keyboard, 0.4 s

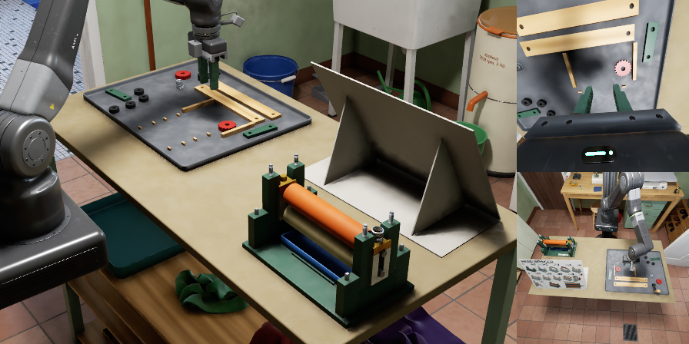R -133 772 1730, 0 100 -1, 58 -1 -82, 38. Base. Camera 890, -1 51 86, 100 1 0

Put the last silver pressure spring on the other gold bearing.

> a40 f16 w86
